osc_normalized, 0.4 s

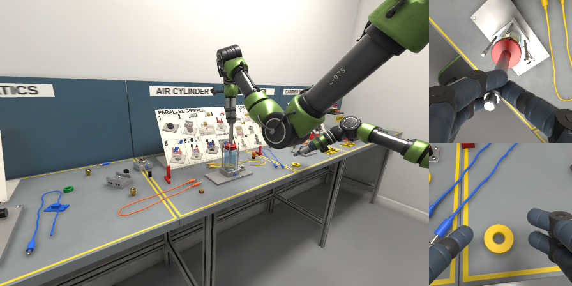R 500 -179 82, 76 -12 -64, -3 -99 15, 50, tips 0 -34 146, 12 32 147, -12 33 146. L 614 182 255, -13 4 -99, 71 -69 -12, 0, tips 0 8 144, 12 -2 145, -12 -13 147. Base. Camera -2 681 388, 79 -54 -29, -55 -83 3

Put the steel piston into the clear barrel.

[0.000, 0.000, 0.000, 0.000, 0.000, 0.000, 0.20, 0.000, 0.000, 0.000, 0.000, 0.000, 0.000, 0.000, 0.000, 0.000, -0.002, 0.002, -0.293, 0.000, 0.000, 0.000, 1.00, 0.000, 0.000, 0.000, 0.000, 0.000, 0.000, 0.000, 0.000, 0.000, 0.000, 0.000, 0.000]
